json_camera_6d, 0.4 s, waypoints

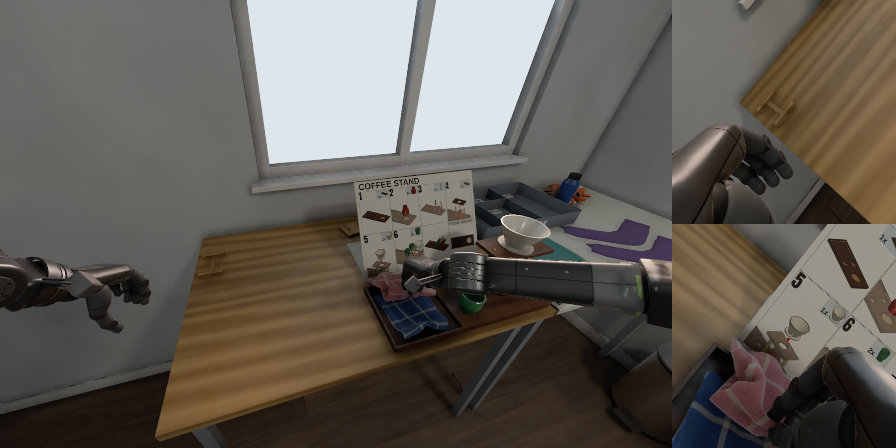R 194 173 665, -5 75 66, -28 -65 71, 0, tips 14 42 124, 22 52 126, 4 52 126, -13 47 122, -28 49 109. L -387 164 469, -1 84 55, -6 55 -84, 45, tips 15 -16 125, 21 -76 125, 4 -77 125, -12 -76 121, -28 -79 109. Base. Camera 1353, 1 -83 -55
{"right": {"position": [0.194, 0.173, 0.665], "rotation": [-0.959, 0.148, -0.241, -0.278, -0.646, 0.711], "gripper": 0.000, "thumb": [0.014, 0.042, 0.124], "index": [0.022, 0.052, 0.126], "middle": [0.004, 0.052, 0.126], "ring": [-0.013, 0.047, 0.122], "little": [-0.028, 0.049, 0.109]}, "left": {"position": [-0.387, 0.164, 0.469], "rotation": [0.998, 0.044, -0.043, -0.060, 0.545, -0.836], "gripper": 0.045, "thumb": [0.015, -0.016, 0.125], "index": [0.021, -0.076, 0.125], "middle": [0.004, -0.077, 0.125], "ring": [-0.012, -0.076, 0.121], "little": [-0.028, -0.079, 0.109]}, "base": [0.000, 0.000, 0.000]}

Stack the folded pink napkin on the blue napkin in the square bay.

{"right": {"position": [0.209, 0.218, 0.634], "rotation": [-0.960, 0.146, -0.241, -0.275, -0.665, 0.694], "gripper": 0.000, "thumb": [0.019, 0.069, 0.110], "index": [0.019, 0.036, 0.118], "middle": [0.005, 0.042, 0.120], "ring": [-0.013, 0.047, 0.122], "little": [-0.028, 0.049, 0.109]}, "left": {"position": [-0.387, 0.164, 0.469], "rotation": [0.998, 0.043, -0.043, -0.060, 0.545, -0.836], "gripper": 0.045, "thumb": [0.015, -0.016, 0.125], "index": [0.021, -0.076, 0.125], "middle": [0.004, -0.077, 0.125], "ring": [-0.012, -0.076, 0.121], "little": [-0.028, -0.078, 0.109]}, "base": [0.000, 0.000, 0.000]}
